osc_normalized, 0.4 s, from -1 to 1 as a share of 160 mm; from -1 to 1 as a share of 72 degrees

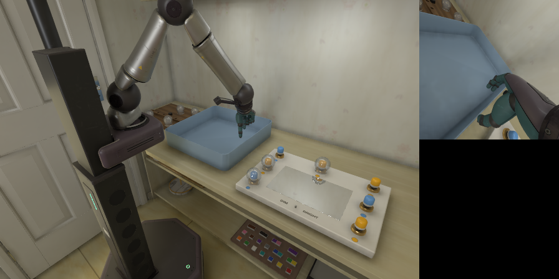R 441 -249 137, 0 0 -100, 88 47 0, 67, tips 15 6 124, 24 88 126, 7 88 126, -10 40 66, -22 39 59. Base. Camera -306 -753 606, 63 60 -49, 66 -75 -5

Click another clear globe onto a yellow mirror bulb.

[0.164, 0.571, -0.003, 0.000, 0.000, 0.000, -0.39, 0.000, 0.000, 0.000, 0.000, 0.000, 0.000, 0.000, 0.000, 0.000, 0.000, 0.000, 0.000, 0.000, 0.000, 0.000, 0.000, 0.000, 0.000]
